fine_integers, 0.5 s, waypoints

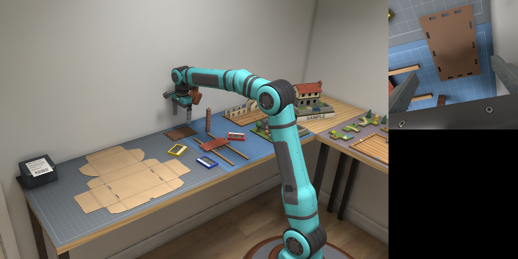R 834 66 96, -1 0 -100, 100 -2 -1, 110. Base. Camera -554 1078 942, 69 -55 -47, -61 -79 3
83427,6578,9596,-22415,-22005,117,10979,0,0,0

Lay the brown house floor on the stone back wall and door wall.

83637,7142,1297,-22399,-21982,27,10979,-1,3,2
